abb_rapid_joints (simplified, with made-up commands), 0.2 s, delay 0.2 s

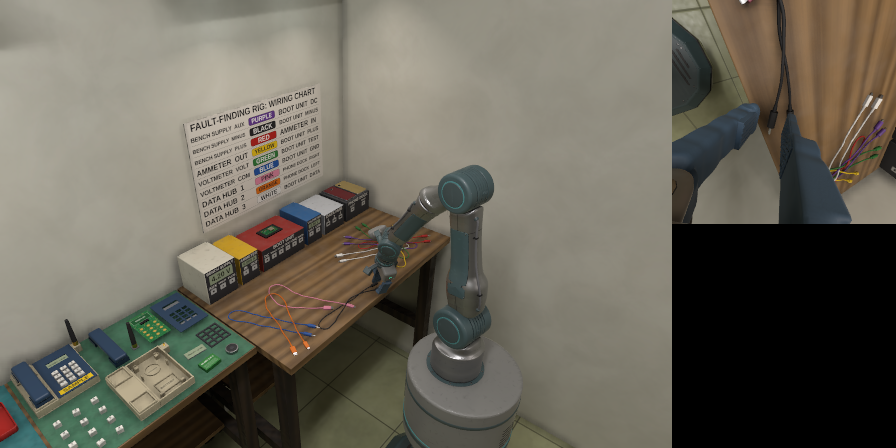R joints 12 1 143 -34 15 141, 409 -117 45, 35 -22 -91, 78 -48 41, 32. Torso joints 23. Base. Camera -355 1013 1087, 56 -66 -51, -77 -64 -1
MoveAbsJ [12.2,1.3,143.4,-33.7,14.6,140.7], v10, fine, tool0;
g_MoveTo 31.6;
Set_torso [23.4];
Set_base [0.0,0.0,0.0];

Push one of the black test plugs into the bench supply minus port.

MoveAbsJ [12.8,2.5,143.7,-34.7,12.6,140.0], v40, fine, tool0;
g_MoveTo 12.6;
Set_base [-0.3,-0.1,0.0];
